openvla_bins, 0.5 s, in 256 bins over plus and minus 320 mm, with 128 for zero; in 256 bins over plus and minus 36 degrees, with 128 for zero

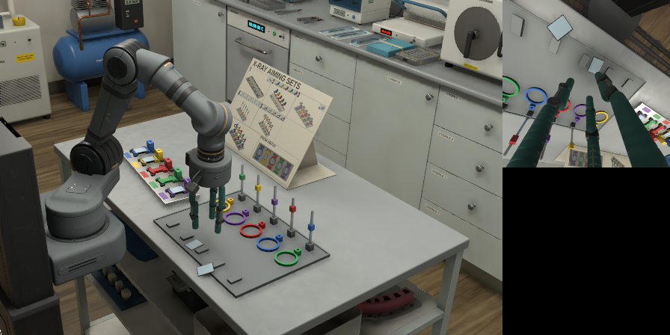R -107 136 1619, -6 83 55, -95 12 -28, 51. Base. Camera 951, 2 -88 -47

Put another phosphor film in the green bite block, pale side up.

121 159 96 134 144 138 102 128 128 128
